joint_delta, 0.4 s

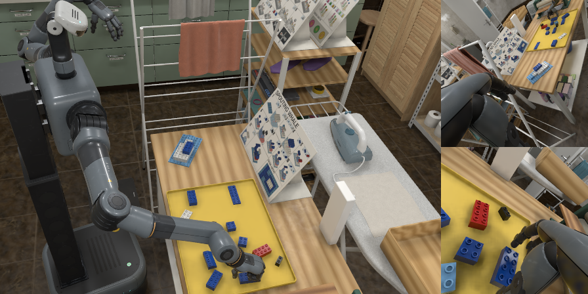R joints -20 80 -7 84 70 -28 21, 431 -681 838, -1 0 -100, 92 -38 -1, 48, tips 17 2 124, 28 90 125, 6 43 75, -13 41 66. L joints -29 63 78 132 125 -106 -20, 280 410 1204, 0 0 -100, -66 75 0, 96, tips 17 13 122, 29 -106 123, 6 -107 125, -18 -107 121. Torso joints 687. Base. Camera -72 -1281 2129, 37 63 -68, 89 -44 7

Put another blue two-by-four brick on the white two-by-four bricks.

R516483484488477505503492t500507500i500497500m500500500r500500499 B500500500
